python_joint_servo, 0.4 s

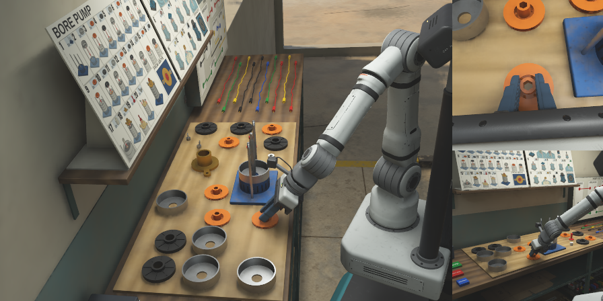R joints -66 -2 131 -56 33 -92, 327 362 33, 59 24 -77, 38 -93 0, 21. Torso joints 280. Base. Camera -178 1279 871, 48 -71 -51, -86 -51 -9
arm.servo_j([-1.160, -0.027, 2.287, -0.978, 0.571, -1.603])
arm.gripper.move(0.021)
torso.move(0.280)
base.move(0.000, 0.000, 0.000)

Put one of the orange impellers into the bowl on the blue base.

arm.servo_j([-1.160, -0.041, 2.274, -0.944, 0.586, -1.643])
arm.gripper.move(0.000)
